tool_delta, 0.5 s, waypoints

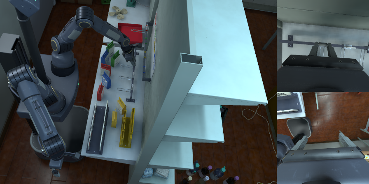R -209 1213 361, 0 100 0, -7 0 -100, 110. L 148 1349 1118, 42 91 -3, -6 0 -100, 31. Base. Camera 1436, 11 83 54, 99 -13 0

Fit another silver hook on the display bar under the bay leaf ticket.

R500500500500500500500 L566496328499499501495 B500500500
